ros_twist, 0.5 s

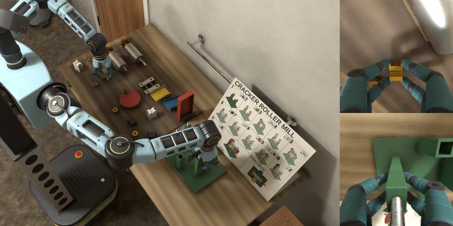R 371 -656 924, 1 1 -100, 16 99 1, 16, tips 19 -17 129, 19 16 130, -19 16 130, -19 -17 130. L 404 26 861, 0 0 -100, 69 -72 0, 17, tips 19 15 130, 19 -17 131, -19 -17 130, -19 16 130. Base. Camera -143 -988 2119, 40 41 -82, 71 -71 -1

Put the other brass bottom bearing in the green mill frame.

right_twist: {linear: {x: 0.000, y: 0.000, z: 0.000}, angular: {x: 0.00, y: 0.00, z: 0.00}}
right_gripper: {position: 0.002}
right_thumb: {thumb_x: 0.000, thumb_y: -0.002, thumb_z: 0.000}
right_index: {index_x: 0.000, index_y: 0.000, index_z: 0.000}
right_middle: {middle_x: 0.000, middle_y: 0.000, middle_z: -0.002}
right_ring: {ring_x: 0.000, ring_y: 0.000, ring_z: -0.002}
left_twist: {linear: {x: -0.044, y: 0.124, z: 0.134}, angular: {x: 0.00, y: 0.00, z: 0.26}}
left_gripper: {position: 0.002}
left_thumb: {thumb_x: 0.000, thumb_y: -0.002, thumb_z: -0.001}
left_index: {index_x: 0.000, index_y: 0.004, index_z: -0.004}
left_middle: {middle_x: 0.000, middle_y: 0.004, middle_z: -0.004}
left_ring: {ring_x: 0.000, ring_y: -0.004, ring_z: -0.004}
cmd_vel: {linear: {x: 0.000, y: 0.000}, angular: {z: 0.000}}
